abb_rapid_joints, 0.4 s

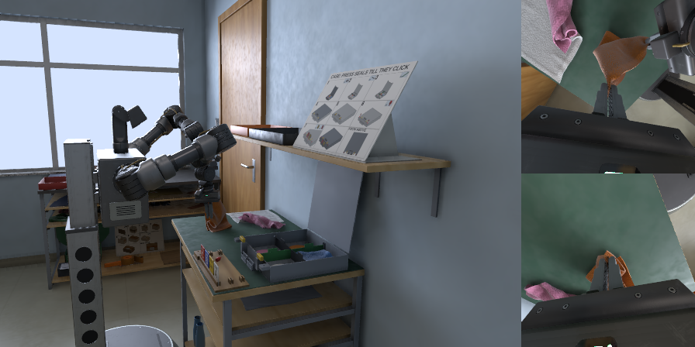R joints 116 2 -110 116 -62 9 141, 429 -17 873, 10 3 -99, -88 46 -7, 5. L joints 131 21 -112 118 -61 23 -60, 467 116 990, 11 -10 -99, -93 -36 -7, 5. Torso joints 615. Base. Camera -53 -1699 1381, 40 90 -17, 91 -40 1
T_ROB_R: MoveAbsJ [115.6,1.6,-110.4,116.0,-62.0,8.7,141.0], vmax, fine, tool0;
T_ROB_R: g_MoveTo 4.7;
T_ROB_L: MoveAbsJ [130.6,20.9,-112.2,118.0,-60.5,22.9,-60.2], vmax, fine, tool0;
T_ROB_L: g_MoveTo 4.6;
Set_torso [615.4];
Set_base [0.0,0.0,0.0];

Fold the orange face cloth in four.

T_ROB_R: MoveAbsJ [121.5,5.2,-108.0,116.1,-63.5,14.3,131.0], vmax, fine, tool0;
T_ROB_R: g_MoveTo 6.3;
T_ROB_L: MoveAbsJ [132.9,22.0,-112.8,117.2,-61.7,24.8,-68.9], vmax, fine, tool0;
T_ROB_L: g_MoveTo 6.1;
Set_base [-0.1,0.0,0.0];
